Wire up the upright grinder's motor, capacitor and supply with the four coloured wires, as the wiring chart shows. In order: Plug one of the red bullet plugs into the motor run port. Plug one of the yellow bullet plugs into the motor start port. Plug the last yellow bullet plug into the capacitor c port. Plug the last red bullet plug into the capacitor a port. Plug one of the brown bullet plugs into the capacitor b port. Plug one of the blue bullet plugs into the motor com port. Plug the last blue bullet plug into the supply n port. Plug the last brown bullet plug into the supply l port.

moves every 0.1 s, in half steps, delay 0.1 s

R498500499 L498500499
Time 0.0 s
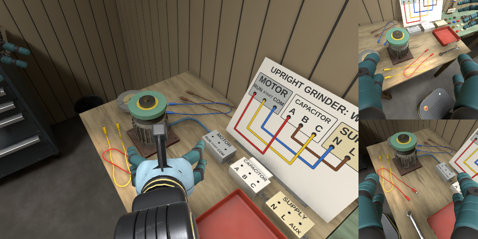C546 R495591310497557582600496506112t519434631i519566631m481566631r481434631e504608206 L407571357583555503511488401112t519566631i519434631m481434631r481566631e332611363

R500494497 L498494499
R500482497e500484500 L498482499e500484500
R500464497e500466500 L500464497e500466500
R498448499e502450501 L500448497e500448500
R497436498e504442505 L498436496e496434505
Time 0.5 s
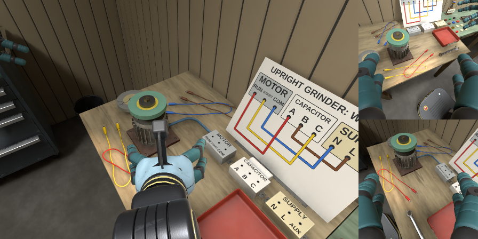C546 R495588310497557582600496506112t519434631i519566631m481566631r481434631e504604207 L407568357583555502511488401112t519566631i519434631m481434631r481566631e332606363

R498438499e504442505 L498436496e496436505
R498440499e502444504 L498440499e498440503
R498446499e500446500 L498446499e500446500
R500444497e500446500 L498446499e500446500
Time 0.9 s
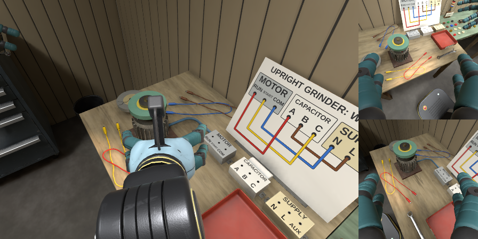C546 R495577310497557582600496506112t519434631i519566631m481566631r481434631e505594207 L406557357583555502511488401112t519566631i519434631m481434631r481566631e331595364

R500446497e500448500 L500446497e500448500
R500450497e498450499 L500450497e501452498
R498462499e495456494 L500462497e506466492
R498478499
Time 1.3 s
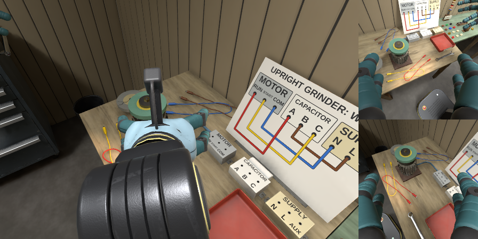C546 R495569310497557582600496506112t519434631i519566631m481566631r481434631e505585207 L407548357583555502511488401112t519566631i519434631m481434631r481566631e332587364

hold
hold
hold
B501500499
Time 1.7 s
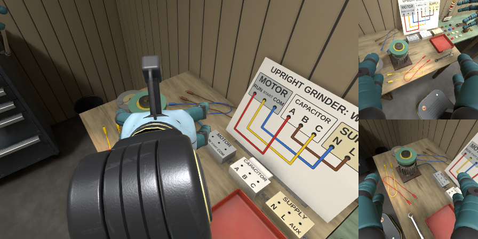C546 R495567310497557582600496506112t519434631i519566631m481566631r481434631e504584206 L407547357583555502511488401112t519566631i519434631m481434631r481566631e332587363

B510501493
B523503484
B535504475
B539504473
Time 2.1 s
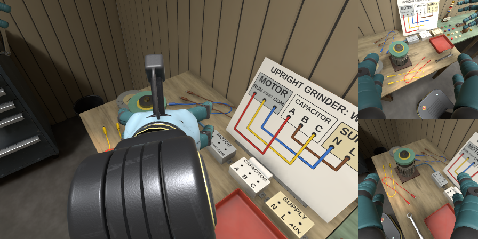C546 R499566311500557582600496503112t519434631i519566631m481566631r481434631e507584208 L412546359583555500508488401112t519566631i519434631m481434631r481566631e341587372

B535503476
B522502485
hold
hold
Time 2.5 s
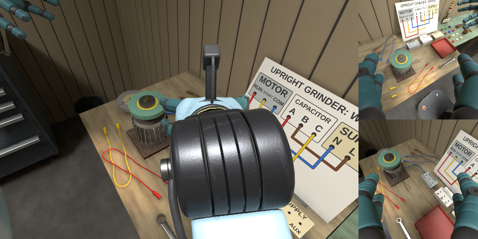C546 R513568317504557582600497497112t519434631i519566631m481566631r481434631e511583210 L429548371583556495502487401112t519566631i519434631m481434631r481566631e353587382

L487494488
hold
hold
hold
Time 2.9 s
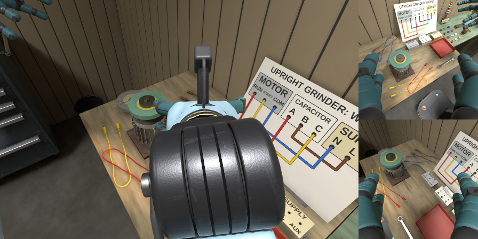C546 R510567314504557582600496497112t519434631i519566631m481566631r481434631e511584211 L426547368583555495503488401112t519566631i519434631m481434631r481566631e353586381

hold
hold
hold
hold
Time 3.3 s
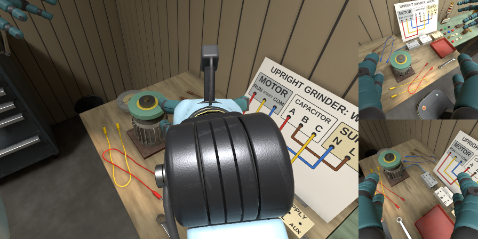C546 R511567315504557582600496497112t519434631i519566631m481566631r481434631e511584210 L426547369583555495503488401112t519566631i519434631m481434631r481566631e353586382

hold
hold
L502498494496502499500
L509498487485504497500
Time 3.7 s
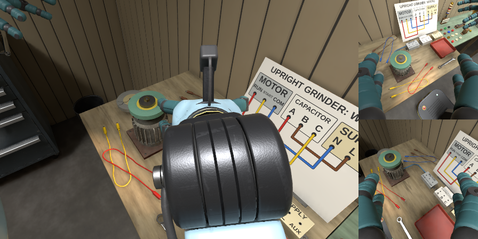C546 R511567315504557582600496497112t519434631i519566631m481566631r481434631e511584211 L427547369583555495503488401112t519566631i519434631m481434631r481566631e353586382

L523496475467510494500
L540494465446516493500
L555488454423520491500
L566480446397524492500e523530489
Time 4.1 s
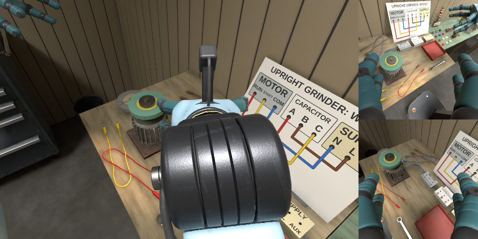C546 R511567315504557582600496497112t519434631i519566631m481566631r481434631e511584211 L431546364584550479496467406112t519566631i519434631m481434631r481566631e355588381

L572470444374526498500e528538485
L581460452349528505500e531544481
L593456471326528515500e538550475
L612464499306526530500e542556469
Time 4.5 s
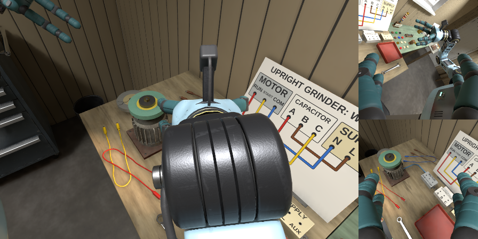C546 R511567315504557582600496497112t519434631i519566631m481566631r481434631e511584211 L444540355577518439485412454112t519566631i519434631m481434631r481566631e360594379

L633488531290526549500e544558463
L661536557277528566500e544560456
L687604568269528585500e545560448
L710694555263526603500e544558443
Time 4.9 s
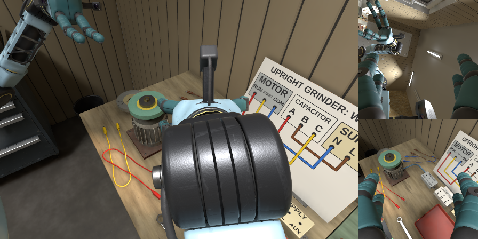C546 R511567315504557582600496497112t519434631i519566631m481566631r481434631e511584211 L467538360570460442514427567112t519566631i519434631m481434631r481566631e368604373

L713788513266522620500e541556436
L691878447273516635500
L640924381286504644500
L582892359307490642500
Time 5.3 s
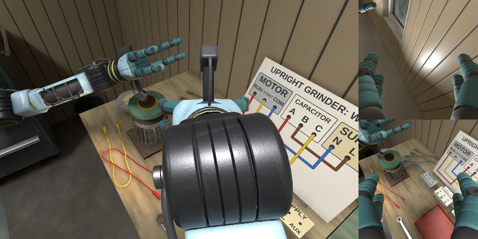C546 R511567315504557582600496497112t519434631i519566631m481566631r481434631e511583211 L503586363594469488530564571112t519566631i519434631m481434631r481566631e376613361

L535800380336472629500e556510476
L508696420365460615500e569494500
L493618445389454603500e577484513
L477570449407456595500e579478517
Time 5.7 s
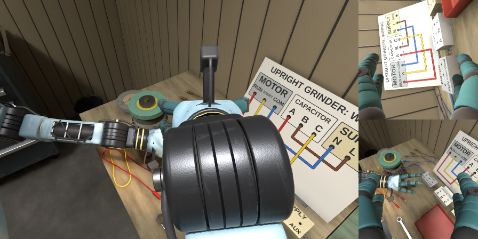C546 R511567315504557582600496497112t519434631i519566631m481566631r481434631e511583210 L511637345593537501464592485112t519566631i519434631m481434631r481566631e386615357

L460546442422460592500e576476515
L443528435437466588500e571474511
L432512434450472583500e565474510
L427500440463478575500e559474508
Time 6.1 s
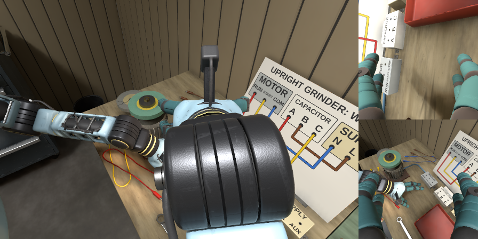C546 R511567315504557582600496497112t519434631i519566631m481566631r481434631e511584210 L504646335563577493436547439112t519566631i519434631m481434631r481566631e397611360

L429492449474482567500e553476506
L435488460481488558500e544478504
L443486469488492548500e536482501
L456486478493494534500e527486500
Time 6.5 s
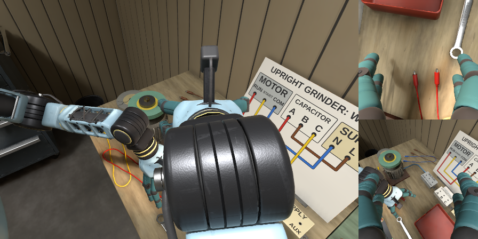C546 R511567315504557582600496497112t519434631i519566631m481566631r481434631e511584210 L491646326531594485432511427112t519566631i519434631m481434631r481566631e404607361

L472488487496496522500
L485492494
L494496498
hold
